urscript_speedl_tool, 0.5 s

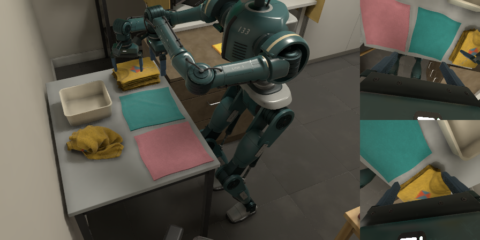R -242 847 1268, 2 100 -1, -100 3 4, 110. L -90 713 1094, 0 100 0, -38 0 92, 110. Base. Camera 988, 0 68 73, 100 0 0

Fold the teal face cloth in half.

speedl(in_tool([0.043, 0.004, -0.014, -0.04, -0.03, -0.15]), a=5) # right
rq_move(0) # right
speedl(in_tool([0.000, 0.000, 0.000, 0.00, 0.00, 0.00]), a=5) # left
rq_move(0) # left
set_base([0.000, 0.000, 0.000])
